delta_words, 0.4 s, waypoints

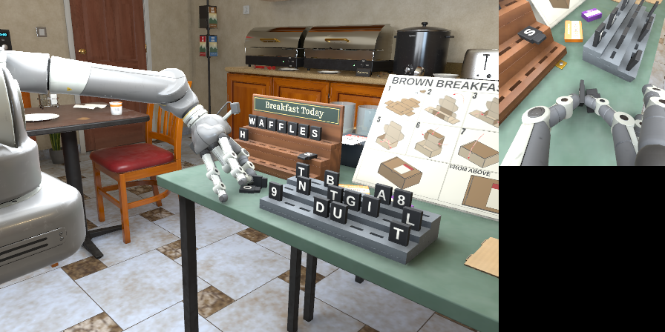R -1 307 932, 68 71 -21, -29 -1 -96, 5, tips 0 -15 176, 30 110 168, 0 13 178, -30 112 168. Base. Camera 340, 0 29 96, 100 -1 0

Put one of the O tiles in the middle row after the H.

R up 13 close 5t500505498i500493505m500494497r500500500
